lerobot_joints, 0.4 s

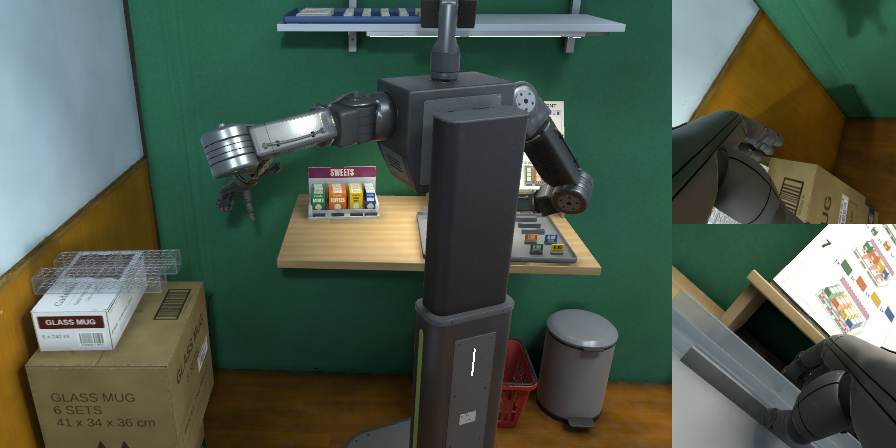R joints -17 40 -26 109 -47 -55 93, 421 -315 32, 46 -21 -86, 79 -36 51, 6, tips 14 30 104, 18 61 105, 6 37 62, -8 34 56, -18 33 50. L joints 94 109 -121 134 33 -54 71, 342 430 181, 0 0 -100, -90 -43 0, 81, tips 13 10 103, 18 -89 104, 3 -90 105, -11 -90 102, -24 -88 86. Torso joints 839. Base. Camera -1159 724 802, 86 -33 -40, -36 -93 0
{"right_j1.pos": -17.3, "right_j2.pos": 39.7, "right_j3.pos": -26.1, "right_j4.pos": 109.4, "right_j5.pos": -47.2, "right_j6.pos": -54.7, "right_j7.pos": 93.1, "right_grip.pos": 7, "right_thumb_x.pos": 13.6, "right_thumb_y.pos": 30.5, "right_thumb_z.pos": 104.3, "right_index_x.pos": 17.7, "right_index_y.pos": 60.7, "right_index_z.pos": 105.5, "right_middle_x.pos": 5.6, "right_middle_y.pos": 37.1, "right_middle_z.pos": 62.1, "right_ring_x.pos": -8.5, "right_ring_y.pos": 33.6, "right_ring_z.pos": 55.6, "right_little_x.pos": -18.2, "right_little_y.pos": 33.2, "right_little_z.pos": 50.1, "left_j1.pos": 94.3, "left_j2.pos": 109.0, "left_j3.pos": -121.1, "left_j4.pos": 134.3, "left_j5.pos": 32.6, "left_j6.pos": -54.5, "left_j7.pos": 71.5, "left_grip.pos": 100, "left_thumb_x.pos": 12.6, "left_thumb_y.pos": 10.3, "left_thumb_z.pos": 103.3, "left_index_x.pos": 17.7, "left_index_y.pos": -89.0, "left_index_z.pos": 104.3, "left_middle_x.pos": 3.3, "left_middle_y.pos": -89.5, "left_middle_z.pos": 105.2, "left_ring_x.pos": -10.5, "left_ring_y.pos": -90.1, "left_ring_z.pos": 102.1, "left_little_x.pos": -23.6, "left_little_y.pos": -87.9, "left_little_z.pos": 85.7, "t1.pos": 838.5, "forward.pos": 0.0, "left.pos": 0.0, "turn_left.pos": 0.0}

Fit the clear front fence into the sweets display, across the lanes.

{"right_j1.pos": -17.4, "right_j2.pos": 39.6, "right_j3.pos": -26.1, "right_j4.pos": 109.3, "right_j5.pos": -47.2, "right_j6.pos": -54.7, "right_j7.pos": 93.2, "right_grip.pos": 0, "right_thumb_x.pos": 15.7, "right_thumb_y.pos": 44.4, "right_thumb_z.pos": 99.2, "right_index_x.pos": 17.0, "right_index_y.pos": 61.2, "right_index_z.pos": 105.4, "right_middle_x.pos": 5.6, "right_middle_y.pos": 37.0, "right_middle_z.pos": 62.1, "right_ring_x.pos": -8.5, "right_ring_y.pos": 33.7, "right_ring_z.pos": 56.2, "right_little_x.pos": -17.9, "right_little_y.pos": 33.5, "right_little_z.pos": 49.4, "left_j1.pos": 94.3, "left_j2.pos": 108.9, "left_j3.pos": -121.1, "left_j4.pos": 134.3, "left_j5.pos": 32.6, "left_j6.pos": -54.5, "left_j7.pos": 71.5, "left_grip.pos": 100, "left_thumb_x.pos": 12.6, "left_thumb_y.pos": 10.3, "left_thumb_z.pos": 103.3, "left_index_x.pos": 17.7, "left_index_y.pos": -89.0, "left_index_z.pos": 104.3, "left_middle_x.pos": 3.3, "left_middle_y.pos": -89.5, "left_middle_z.pos": 105.2, "left_ring_x.pos": -10.5, "left_ring_y.pos": -90.1, "left_ring_z.pos": 102.1, "left_little_x.pos": -23.6, "left_little_y.pos": -87.9, "left_little_z.pos": 85.7, "t1.pos": 838.5, "forward.pos": 0.0, "left.pos": 0.1, "turn_left.pos": 0.0}
